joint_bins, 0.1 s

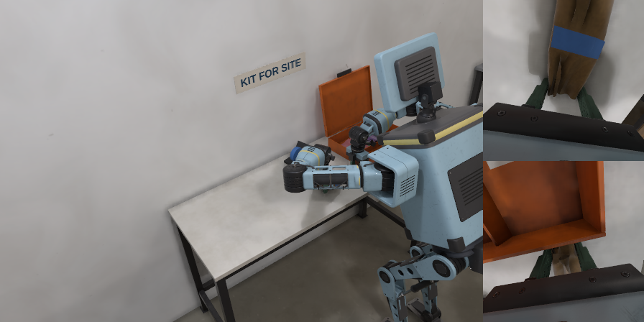R joints 116 8 -104 95 -93 76 -4, 441 28 12, 0 1 -100, -100 -3 0, 42. L joints 115 56 -103 118 -100 78 -26, 437 259 12, 1 1 -100, -100 -1 -1, 53. Torso joints 398. Base. Camera -715 1165 1213, 76 -33 -56, -48 -87 -13

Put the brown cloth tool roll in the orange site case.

128 128 128 128 128 128 128 88 128 128 128 128 128 128 128 106 128 128 128 128
